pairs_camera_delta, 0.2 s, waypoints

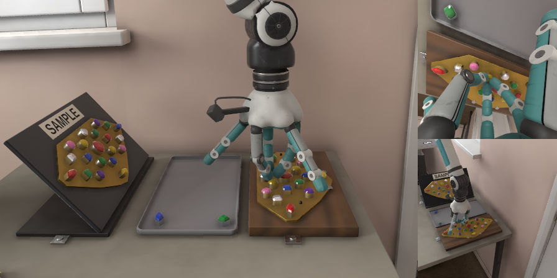R 109 56 783, 5 95 31, 61 -27 75, 5, tips 0 -10 145, 110 -36 132, 8 9 146, -7 8 146, -110 -36 132. Base. Camera 1100, -5 -95 -31

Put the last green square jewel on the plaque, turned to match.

position x=-18 y=+2 z=-19 rotation rx=-0.3 ry=-6.4 rz=-2.1 grip=+12 thumb thumb_x=+0 thumb_y=-8 thumb_z=+1 index index_x=+1 index_y=-1 index_z=-1 middle middle_x=+3 middle_y=+6 middle_z=+0 ring ring_x=-4 ring_y=+6 ring_z=+0 little little_x=-2 little_y=-1 little_z=-2 | base forward=+0 left=+0 turn_left=+0.0
